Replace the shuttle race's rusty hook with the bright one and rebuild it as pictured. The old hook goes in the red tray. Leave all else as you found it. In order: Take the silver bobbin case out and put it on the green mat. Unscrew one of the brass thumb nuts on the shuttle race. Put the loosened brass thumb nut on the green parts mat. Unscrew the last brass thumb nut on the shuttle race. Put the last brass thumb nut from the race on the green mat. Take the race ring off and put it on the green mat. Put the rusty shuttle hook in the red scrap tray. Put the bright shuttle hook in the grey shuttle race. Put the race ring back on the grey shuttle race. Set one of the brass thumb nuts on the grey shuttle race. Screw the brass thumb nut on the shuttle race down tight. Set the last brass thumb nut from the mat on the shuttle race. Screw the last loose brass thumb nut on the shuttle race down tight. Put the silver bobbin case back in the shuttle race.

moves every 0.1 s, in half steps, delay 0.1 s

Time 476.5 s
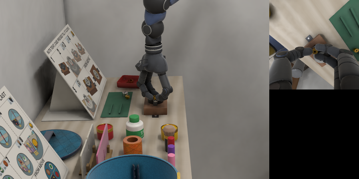C520 R514646620500600500435500576005t500484659i515512660m485512660e591519685

Ri500499500m500499499
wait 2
R500498498500540500500t500503498
R498498498500580500500e500518508
R498498498500594500500
R498498498502596500500
R498498498502596500500m500498499e500522508
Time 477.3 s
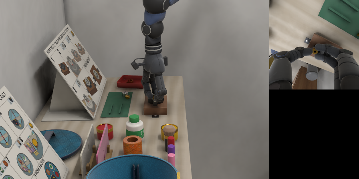C520 R514646620501600500476500597005t500484658i515512660m485512659e591521686

R498498498500596500500
R498498500500596500500e500522508
R500498500502596500500
R500498500502596500500e499518506
R500498500500596500500
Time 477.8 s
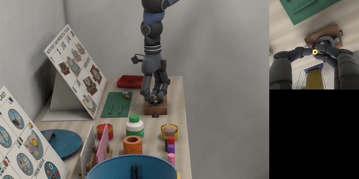C520 R513646620500600500561500579005t500484658i515512660m485512659e591526688

R500498500500596500500
R500498500500596500500e504518509
R500498500502596500500
R502498500502594500500
R502498500500594500500e503518507
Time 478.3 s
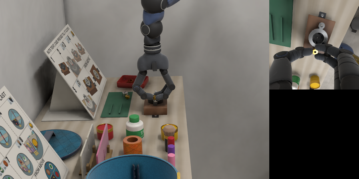C520 R513646621500600500600500501005t500485658i515512660m485512659e591530689

R502498500500596500500
R502498498500596500500
R502498498500596500500e503516507
R504498499502596500500
R505496497502596500500
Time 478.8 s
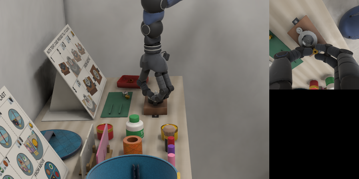C520 R513646621500600499563500423005t500485658i515512660m485512659e592534691

R503498496500596500500e501516504
R503498496500596500500
R503496496500594500500e498508500
R503498496500592500500e499488496
R503498496502590500500e499484496
